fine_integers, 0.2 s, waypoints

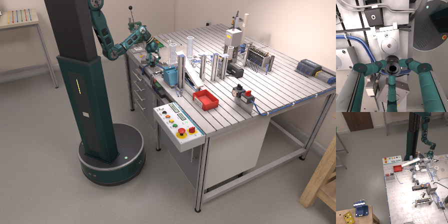R 383 -209 51, 0 0 -100, -28 96 0, 33, tips 0 -22 152, 23 13 152, -23 13 152. Base. Camera -1108 -1016 887, 72 33 -61, 41 -91 -1
38337,-20903,5119,4507,-31059,26,3332,0,-2248,15240,2254,1302,15209,-2283,1318,15214,0,0,0

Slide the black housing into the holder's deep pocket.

38373,-20935,5024,4503,-31068,-11,1882,0,-957,14701,654,359,14470,-678,373,14475,1,0,2
